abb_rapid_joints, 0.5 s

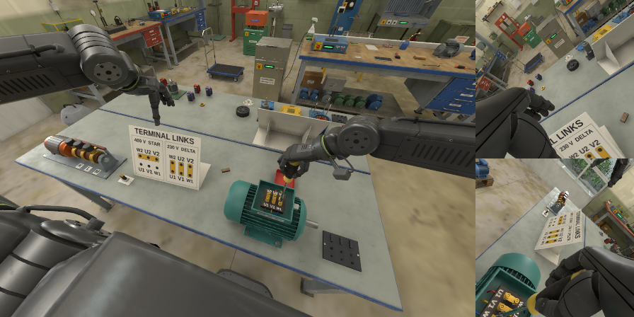R joints 108 39 -113 114 108 -39 -17, 436 -32 411, 1 -2 -100, 13 99 -2, 19, tips 18 24 104, 19 53 105, 2 57 106, -11 49 101, -23 50 92. L joints 8 109 4 124 83 -64 53, 442 370 528, 0 0 -100, -98 -21 0, 81, tips 13 10 103, 18 -89 104, 3 -90 105, -11 -90 102, -24 -88 86. Torso joints 936. Base. Camera 125 27 803, 61 21 -76, 33 -94 0
T_ROB_R: MoveAbsJ [108.1,39.3,-112.8,114.4,108.2,-39.3,-17.3], vmax, fine, tool0;
T_ROB_R: g_MoveTo 18.6;
T_ROB_R: Set_thumb [17.9,24.0,103.8];
T_ROB_R: Set_index [18.7,53.2,105.2];
T_ROB_R: Set_middle [2.5,57.1,106.2];
T_ROB_R: Set_ring [-10.5,48.8,100.9];
T_ROB_R: Set_little [-22.8,50.0,91.8];
T_ROB_L: MoveAbsJ [7.5,109.1,3.7,124.5,83.4,-63.8,52.8], vmax, fine, tool0;
T_ROB_L: g_MoveTo 80.6;
T_ROB_L: Set_thumb [12.6,10.4,103.3];
T_ROB_L: Set_index [17.7,-89.0,104.3];
T_ROB_L: Set_middle [3.4,-89.5,105.3];
T_ROB_L: Set_ring [-10.5,-90.1,102.1];
T_ROB_L: Set_little [-23.7,-87.9,85.7];
Set_torso [936.5];
Set_base [0.0,0.0,0.0];

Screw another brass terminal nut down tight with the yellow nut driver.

T_ROB_R: MoveAbsJ [97.7,30.6,-100.8,97.8,130.8,-67.8,-72.7], vmax, fine, tool0;
T_ROB_R: g_MoveTo 3.9;
T_ROB_R: Set_thumb [16.0,50.5,92.7];
T_ROB_R: Set_index [16.6,38.2,99.2];
T_ROB_R: Set_middle [3.8,44.1,101.0];
T_ROB_R: Set_ring [-10.7,47.4,100.3];
T_ROB_R: Set_little [-22.8,49.9,91.8];
T_ROB_L: MoveAbsJ [7.9,109.1,3.7,124.7,83.5,-64.0,52.8], vmax, fine, tool0;
